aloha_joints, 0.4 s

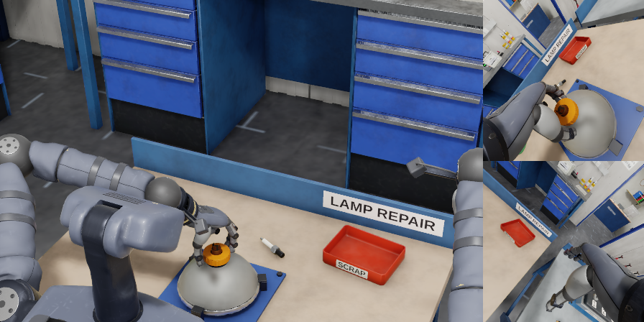R joints 7 110 21 90 108 -80 7, 451 -499 321, 0 0 -100, 100 0 0, 96, tips 15 -12 123, 21 106 124, 4 106 125, -13 107 122, -28 104 102. L joints 118 29 -107 120 77 -57 65, 463 1 121, 0 0 -100, -84 55 0, 62, tips 15 -9 124, 24 -86 125, 6 -85 125, -10 -40 66, -22 -39 60. Torso joints 545. Camera -762 -521 1251, 78 29 -56, 33 -94 -3
[2.065, 0.510, -1.861, 2.087, 1.338, -0.989, 1.137, 0.64, 0.015, -0.009, 0.124, 0.024, -0.086, 0.125, 0.006, -0.085, 0.125, -0.010, -0.040, 0.066, -0.022, -0.039, 0.060, 0.126, 1.925, 0.370, 1.562, 1.884, -1.404, 0.119, 1.00, 0.015, -0.012, 0.123, 0.021, 0.106, 0.124, 0.004, 0.106, 0.125, -0.013, 0.107, 0.122, -0.028, 0.104, 0.102, 0.545]

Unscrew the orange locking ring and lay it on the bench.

[1.894, 0.603, -1.733, 1.924, 1.787, -0.859, 0.069, 0.64, 0.015, -0.009, 0.124, 0.024, -0.085, 0.125, 0.007, -0.085, 0.125, -0.010, -0.040, 0.066, -0.021, -0.039, 0.059, 0.125, 1.925, 0.370, 1.563, 1.883, -1.403, 0.120, 1.00, 0.015, -0.012, 0.123, 0.021, 0.106, 0.124, 0.004, 0.106, 0.125, -0.013, 0.107, 0.122, -0.028, 0.104, 0.102, 0.545]
